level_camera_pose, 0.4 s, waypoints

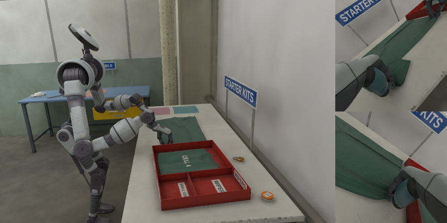R -48 718 1537, 1 100 0, 100 -1 3, 0, tips 24 53 150, 30 72 154, 6 71 154. L -199 719 2014, 2 100 -1, -97 2 23, 0, tips 23 -55 150, 29 -71 154, 6 -68 152. Base. Camera 1539, -1 29 96, 100 4 0
R488680634501600500600499503000t500500500i500500500m500500500 L450680753502600499403502523000t500500500i500500500m500500500 B500500500

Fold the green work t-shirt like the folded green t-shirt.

Rt501518492i499484494m500493497 L451679754502600499403502522000t502482492i500516494m501505498
